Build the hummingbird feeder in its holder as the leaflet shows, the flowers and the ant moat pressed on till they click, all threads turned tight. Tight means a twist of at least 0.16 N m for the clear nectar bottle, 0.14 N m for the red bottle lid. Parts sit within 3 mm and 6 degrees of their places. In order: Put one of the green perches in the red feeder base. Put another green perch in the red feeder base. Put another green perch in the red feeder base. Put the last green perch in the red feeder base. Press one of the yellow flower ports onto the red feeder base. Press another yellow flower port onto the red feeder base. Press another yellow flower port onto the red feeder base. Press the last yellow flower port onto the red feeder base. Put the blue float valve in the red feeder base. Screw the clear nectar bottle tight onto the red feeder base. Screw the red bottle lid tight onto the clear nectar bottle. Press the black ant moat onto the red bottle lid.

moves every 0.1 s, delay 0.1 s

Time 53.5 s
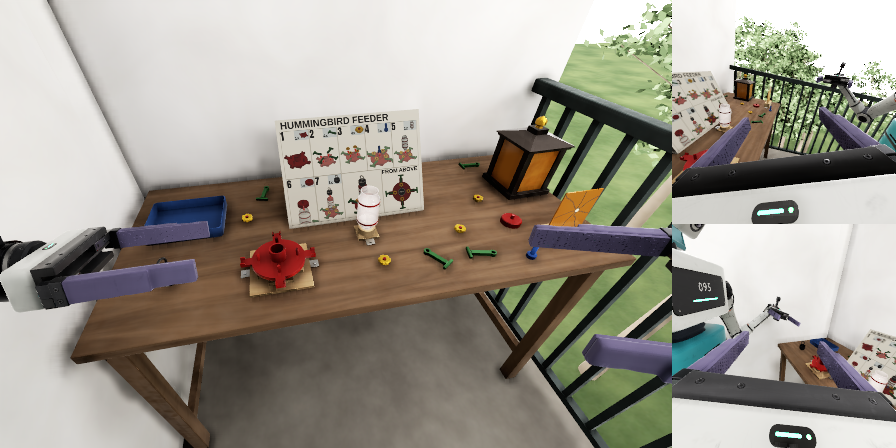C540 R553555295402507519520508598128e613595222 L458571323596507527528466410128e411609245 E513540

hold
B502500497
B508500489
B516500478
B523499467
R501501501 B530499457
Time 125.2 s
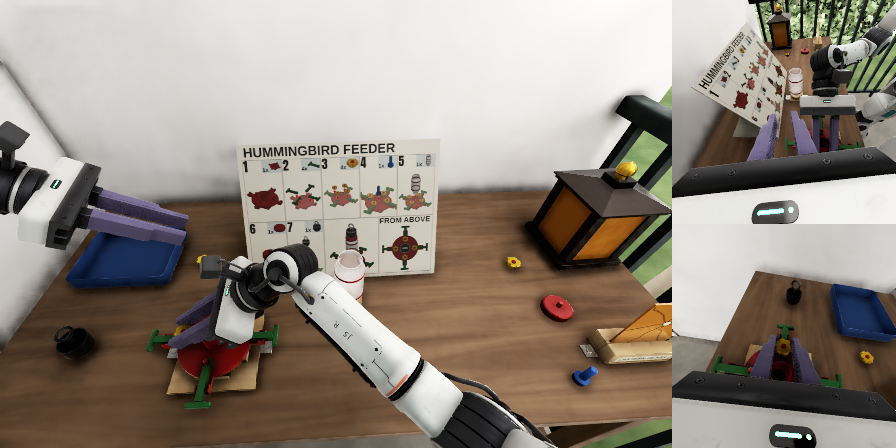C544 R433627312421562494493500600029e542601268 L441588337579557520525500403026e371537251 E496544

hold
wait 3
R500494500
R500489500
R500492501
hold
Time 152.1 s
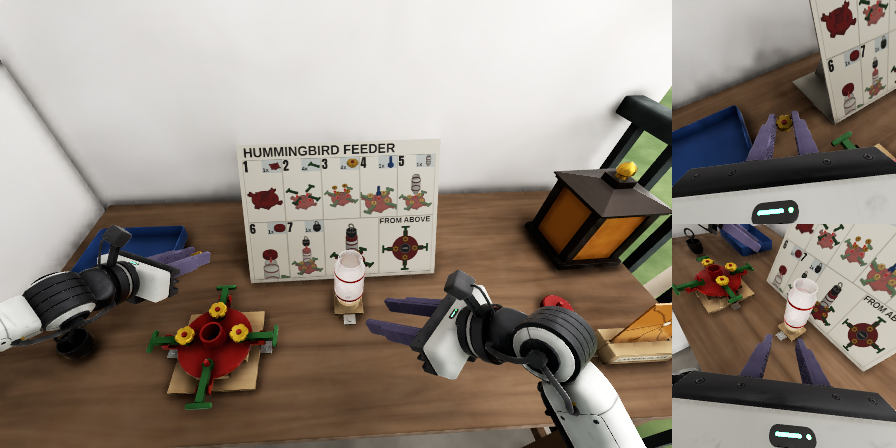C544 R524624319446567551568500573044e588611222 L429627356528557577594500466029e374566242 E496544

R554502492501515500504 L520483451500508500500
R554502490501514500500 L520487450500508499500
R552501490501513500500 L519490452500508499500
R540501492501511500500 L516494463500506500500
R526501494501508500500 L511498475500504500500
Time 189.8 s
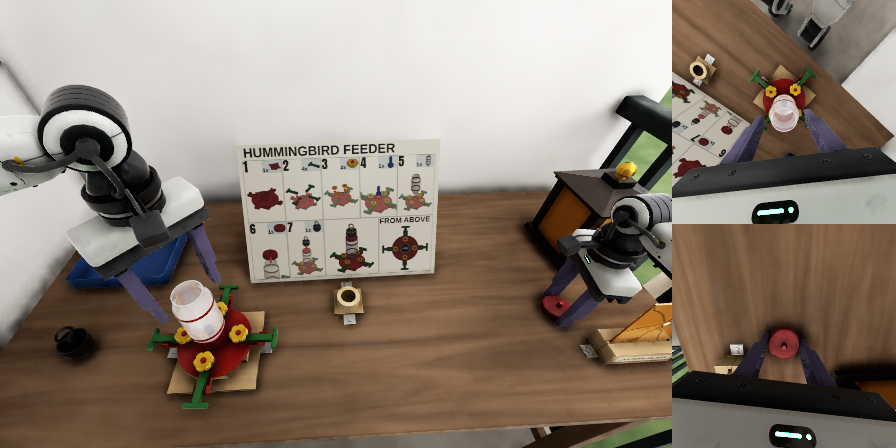C544 R618645335500600500511500599055e621578260 L447598314500600500436500423076e385540272 E496544

L497488515495484493500
L497492516496484493500
L497494515496484493500
R500499500 L497494515497483492500
R500494500 L498494516498483492500
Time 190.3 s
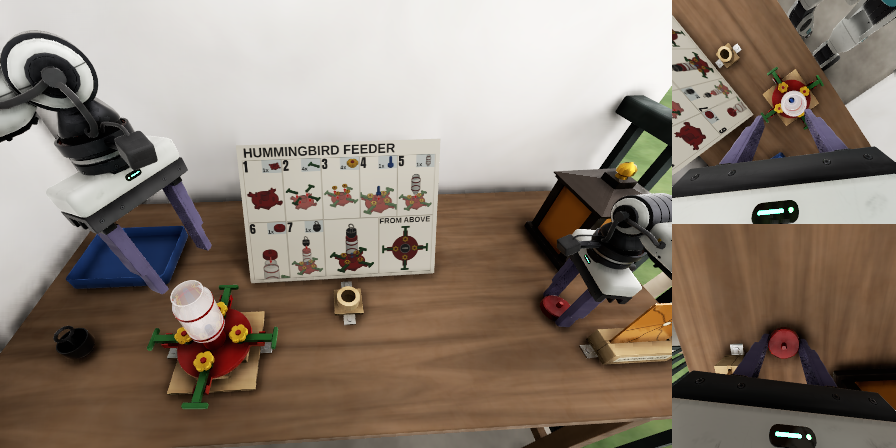C544 R618645335500600500511500599055e621578260 L446590321514599494461500408076e385539272 E496544

R500486500 L497495516498484492500
R500478500e502496501 L497497517498484492500
R500473500 L497498517499483492500
R500477500 L497499517500483492500
R500484500 L497499517501484491500
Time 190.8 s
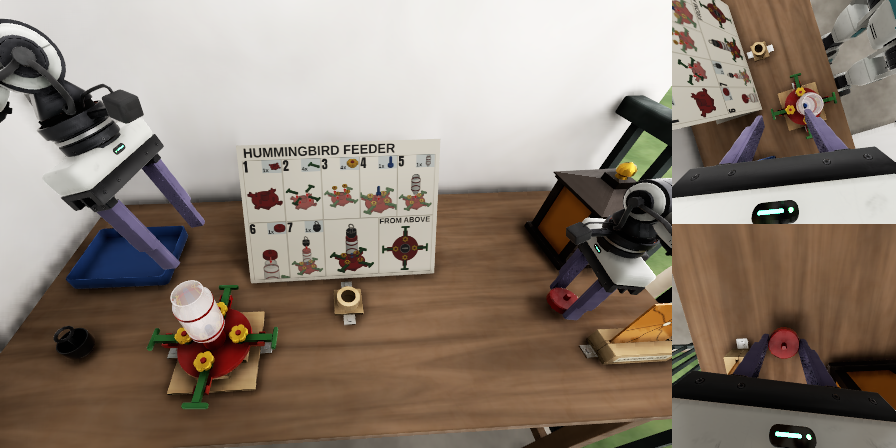C544 R618636334500600500511500599055e623576260 L444588330531595497493499400076e384540270 E496544

R500492500 L497500518501484491500
L497502518501484492500
L497503518502484492500
L496504519503483492500
L496504519503483492500
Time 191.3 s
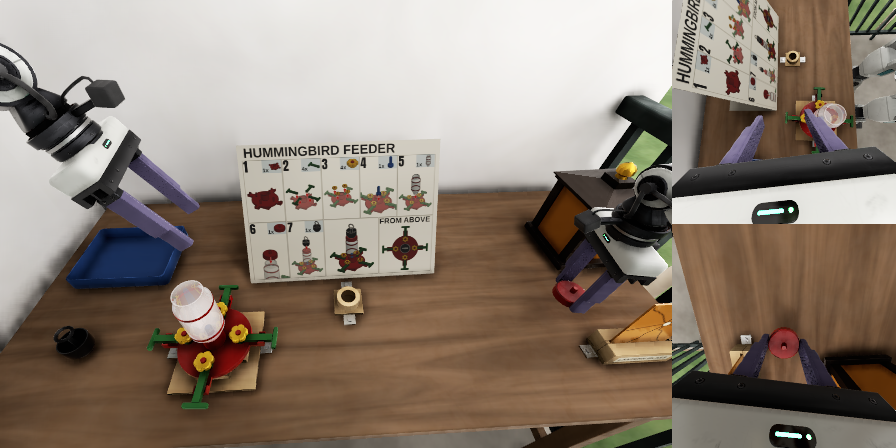C544 R618632335500600500511500599055e623575260 L442588340545589511524500403076e380544266 E496544

L496505519503484492500
L496505519504484492500
L495505518505484493500
L496503515504487495500e495501492
L497502511503491496500
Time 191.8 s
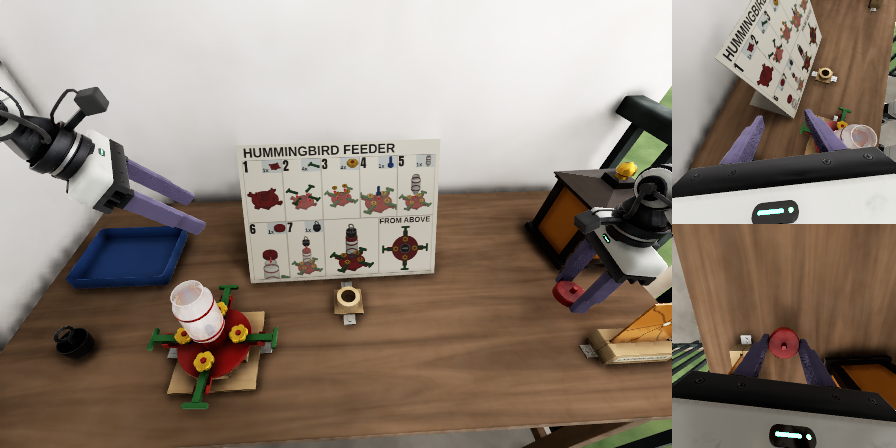C544 R618632335500600500511500599055e623575260 L440591351551580532553500415076e377547260 E496544

L499501506
L500501501500499499500
L500500500
hold
B500500501
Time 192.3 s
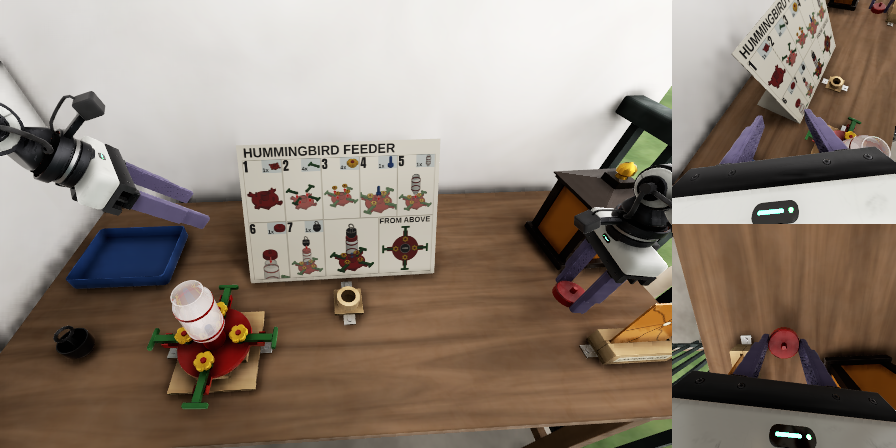C544 R618632335500600500511500599055e623575260 L439592354551577538560499420076e376547259 E496544

B496500509
B489500523
R499499500 L499499499 B481499539
L498499498501499500500 B475499552
R499499500501499499500 B471499561
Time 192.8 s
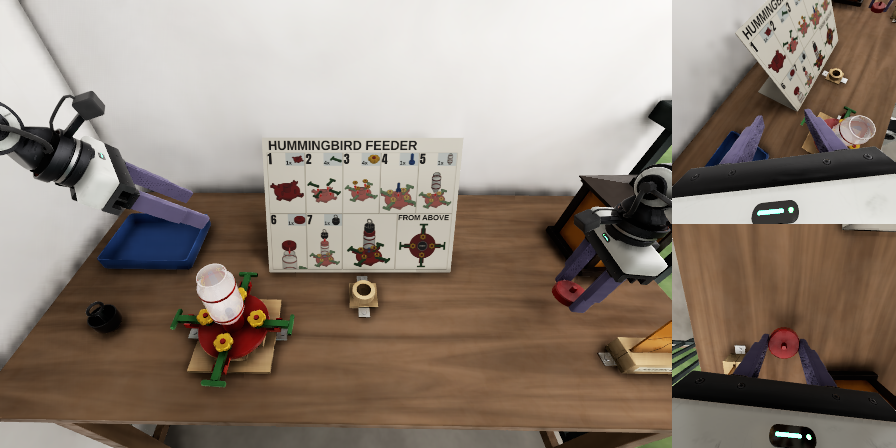C544 R617632335500600500511500599055e624575259 L439592354551577538560500420076e377547263 E496544

L499500499 B469498566
R500500500500500500500 B469498566
B471498563
B475498555
B480499543
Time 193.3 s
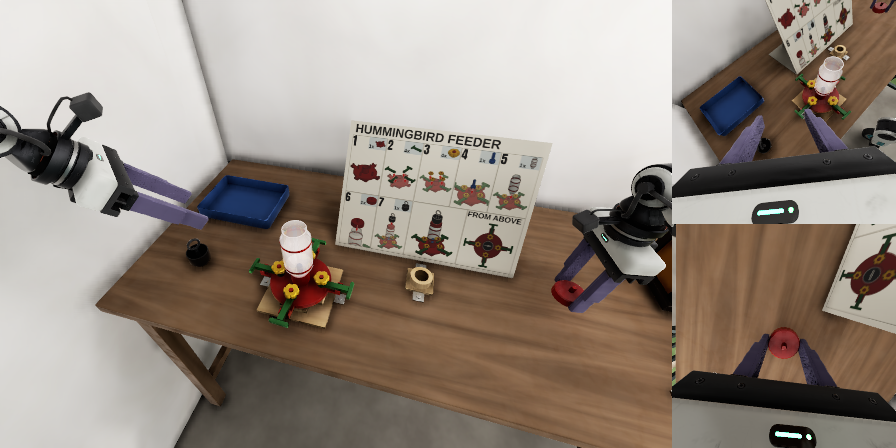C544 R617631335500600500511500599055e624575260 L439592354551577539561500421076e377547263 E496544

B487500529
R501501500 L501500501 B494500513
R502501499 L502501502
hold
R500500500
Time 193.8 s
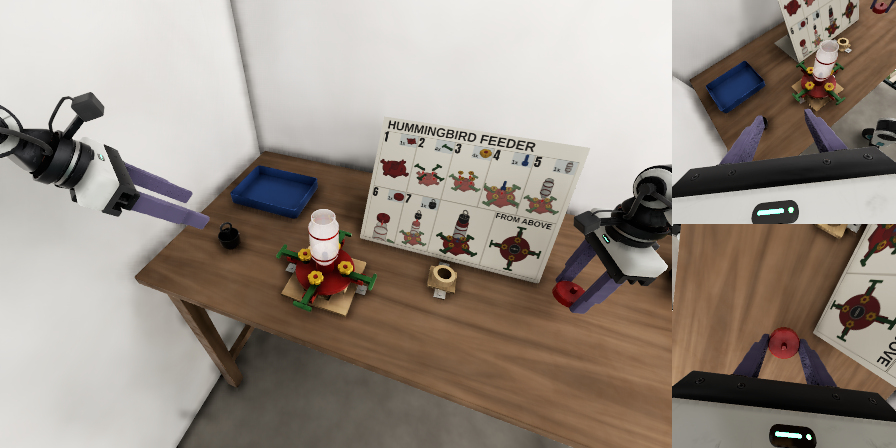C544 R618632334500600500511500599055e623575260 L439592354551577539561500421076e376548258 E496544

hold
hold
hold
R490501504500496500500 L499506504501497499500
R479501509500491501500 L498514508502493497503
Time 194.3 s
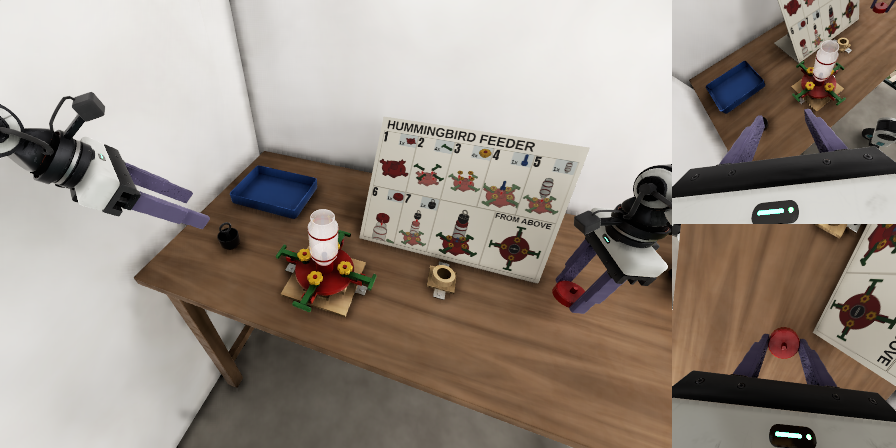C544 R617632335500600500510500600055e623575260 L439592354551577540561500421076e376548259 E496544

R468502515500487501500 L496523512503490496500
R460503518500484502500 L495528516505487495500
R456504520500482502500 L495530518506485495500
R455503520500482502500 L494531518506485495504
R455500521500482501500e473504526 L494530517507485495500
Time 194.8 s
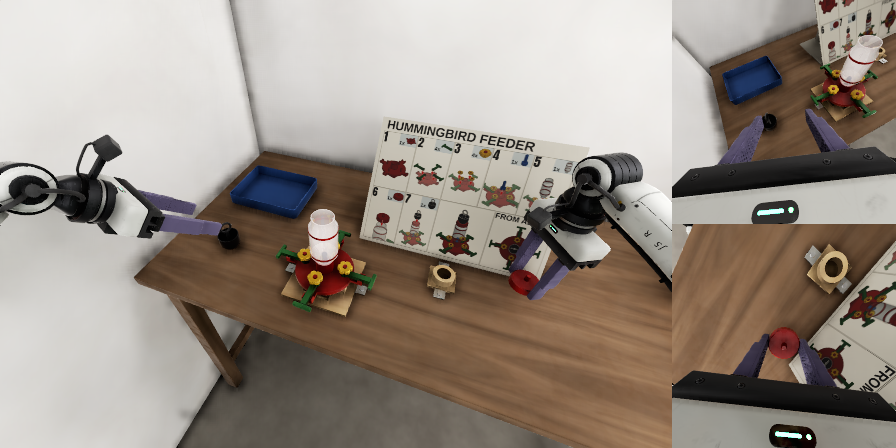C544 R597633344497600499481500598055e615577270 L437606362546569557578500437080e375553256 E496544

R456496522501482501500e472501527 L493531517507485496500
R456491523501482500500e471496528 L494530517507485496500
R457488525501482499500e468491530 L494528516507486497500
R458483526501482499500e467487530 L495523513505489498500
R459479526501483499500 L495516509504491498503
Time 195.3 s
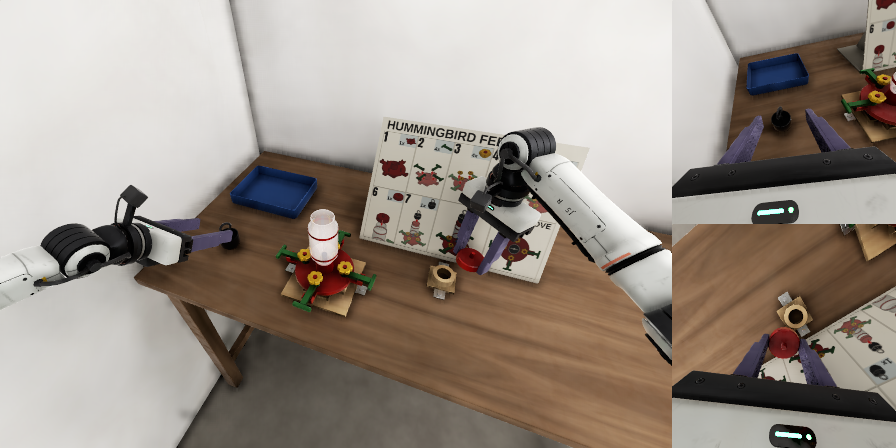C544 R572629357498600498448500585055e599576286 L434623371533558575592500460080e379563256 E496544

R461476526502483498500 L496508505
R462474526503484498500
R462472524503484498500
R461471520503484498500
R458471514502483499500
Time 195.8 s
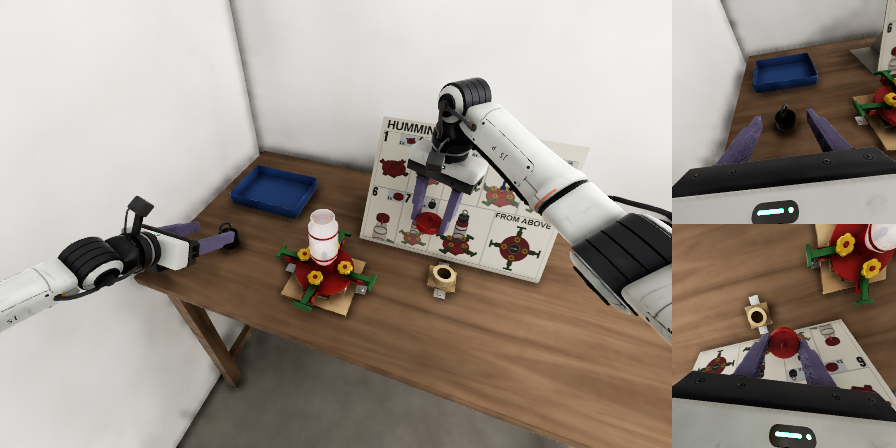C544 R550614370502600502423500564055e579563300 L432625373529555578594500466083e381569255 E496544

R456473508501482499500
R454474500501482500500
R454476493501482500500e474489503
R454478486500482501500e476493502
R455480480498483501500e477494500
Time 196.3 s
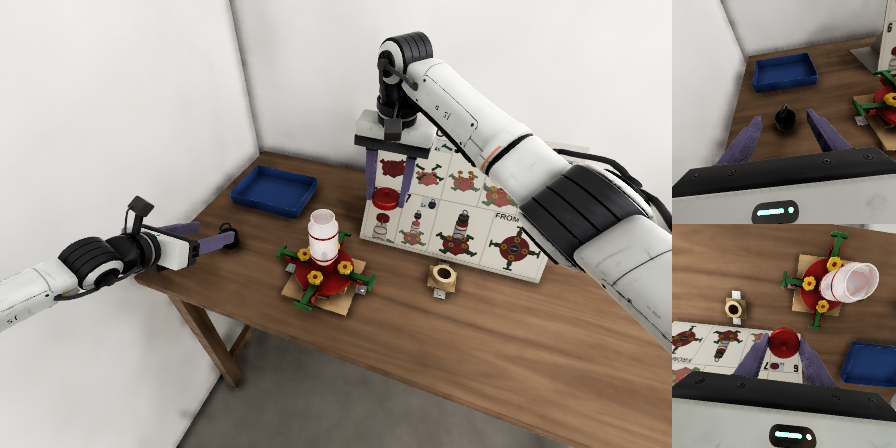C544 R525600371502600504406500534055e562552305 L432626373529555578594500466083e381569255 E496544

R456482475498483501500e483492501
R456483474498484500500e483488500
R457485473498484500500e484485500
R460489475498485501500e485483501
R475503484498490501500e492495499
